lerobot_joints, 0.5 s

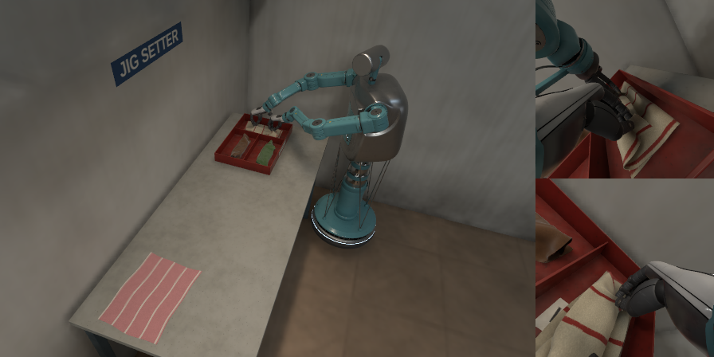R joints 81 22 -91 58 42 -57 70, 686 -199 44, 3 -1 -100, 96 -28 4, 0, tips 17 44 123, 22 55 125, 4 52 123. L joints 73 -8 -92 61 24 -51 66, 568 -155 42, 18 -8 -98, -88 42 -20, 0, tips 16 -41 122, 21 -54 124, 4 -55 124. Torso joints 296. Base. Camera 643 1757 1292, -3 -75 -66, -100 -2 6
{"right_j1.pos": 80.7, "right_j2.pos": 21.8, "right_j3.pos": -91.0, "right_j4.pos": 58.5, "right_j5.pos": 42.4, "right_j6.pos": -56.6, "right_j7.pos": 70.2, "right_grip.pos": 0, "right_thumb_x.pos": 16.8, "right_thumb_y.pos": 43.7, "right_thumb_z.pos": 122.5, "right_index_x.pos": 22.4, "right_index_y.pos": 55.0, "right_index_z.pos": 124.9, "right_middle_x.pos": 4.2, "right_middle_y.pos": 52.3, "right_middle_z.pos": 123.2, "left_j1.pos": 73.4, "left_j2.pos": -8.1, "left_j3.pos": -92.3, "left_j4.pos": 61.3, "left_j5.pos": 23.9, "left_j6.pos": -51.3, "left_j7.pos": 66.1, "left_grip.pos": 0, "left_thumb_x.pos": 15.8, "left_thumb_y.pos": -41.3, "left_thumb_z.pos": 122.3, "left_index_x.pos": 20.9, "left_index_y.pos": -54.3, "left_index_z.pos": 124.2, "left_middle_x.pos": 4.3, "left_middle_y.pos": -55.2, "left_middle_z.pos": 123.9, "t1.pos": 295.9, "forward.pos": 0.0, "left.pos": 0.0, "turn_left.pos": 0.0}

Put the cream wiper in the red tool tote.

{"right_j1.pos": 80.6, "right_j2.pos": 22.4, "right_j3.pos": -90.9, "right_j4.pos": 58.5, "right_j5.pos": 42.5, "right_j6.pos": -56.2, "right_j7.pos": 69.7, "right_grip.pos": 0, "right_thumb_x.pos": 17.8, "right_thumb_y.pos": 60.3, "right_thumb_z.pos": 115.1, "right_index_x.pos": 19.8, "right_index_y.pos": 41.8, "right_index_z.pos": 119.5, "right_middle_x.pos": 4.6, "right_middle_y.pos": 49.3, "right_middle_z.pos": 122.3, "left_j1.pos": 73.2, "left_j2.pos": -9.2, "left_j3.pos": -92.3, "left_j4.pos": 59.9, "left_j5.pos": 23.7, "left_j6.pos": -51.0, "left_j7.pos": 66.0, "left_grip.pos": 0, "left_thumb_x.pos": 17.6, "left_thumb_y.pos": -58.2, "left_thumb_z.pos": 115.0, "left_index_x.pos": 19.9, "left_index_y.pos": -42.9, "left_index_z.pos": 119.4, "left_middle_x.pos": 4.8, "left_middle_y.pos": -50.2, "left_middle_z.pos": 122.0, "t1.pos": 295.9, "forward.pos": 0.1, "left.pos": 0.2, "turn_left.pos": 0.0}
